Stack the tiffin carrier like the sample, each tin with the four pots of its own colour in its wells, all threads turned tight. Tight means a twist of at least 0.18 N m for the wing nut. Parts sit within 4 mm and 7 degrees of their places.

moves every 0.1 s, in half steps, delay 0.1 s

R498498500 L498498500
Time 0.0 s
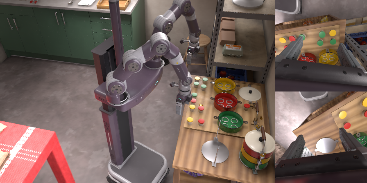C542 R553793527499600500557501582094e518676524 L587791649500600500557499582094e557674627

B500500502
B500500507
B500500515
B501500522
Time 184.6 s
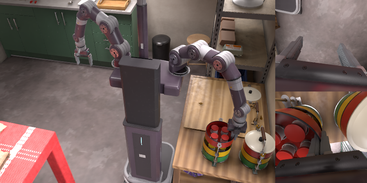C542 R622816487499600501596501473006e598702518 L387790650500600500404499527094e418675630

R500508502
R500506502
R500506502
R500506504
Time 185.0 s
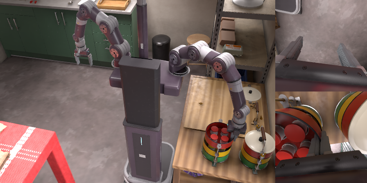C542 R622818487499600501596501473006e598703518 L387790650500600500404499527094e418675630

R500508504
R500508502
R500506502
R500496502
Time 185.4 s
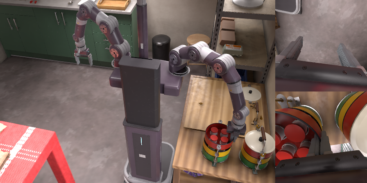C542 R622821487499600501596502473006e599706517 L387790650500600500404499527094e418675630

hold
hold
hold
hold
hold
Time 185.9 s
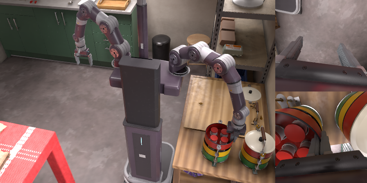C542 R622820487499600501596501473006e598705517 L387790650500600500404499527094e418675630

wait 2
R498494502
R498496504
R498498504
R498502502
R500504502
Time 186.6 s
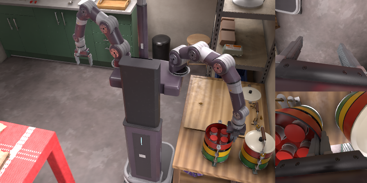C542 R621821487499600501596501473006e598705517 L387790650500600500404499527094e418675630

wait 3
R498496502
hold
hold
R498496502
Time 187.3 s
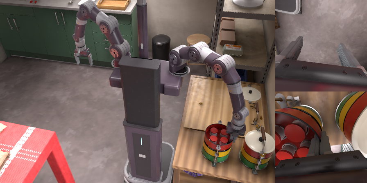C542 R621822487499600501596501473006e598706517 L387790650500600500404499527094e418675630

hold
R498496504
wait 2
R500506502
R500514502
R500510502
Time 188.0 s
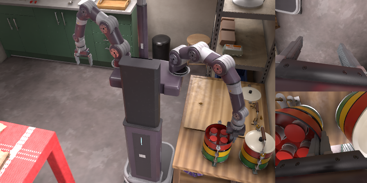C542 R621823487499600501596501473006e598708517 L387790650500600500404499527094e418675630

hold
hold
R498496504
R498498504500500500518
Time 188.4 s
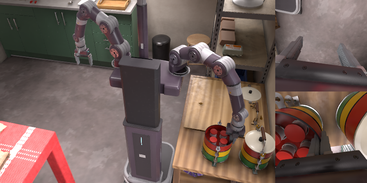C542 R621824487499600501596501473006e599708517 L387790650500600500404499527094e418675630

hold
hold
hold
R500494502
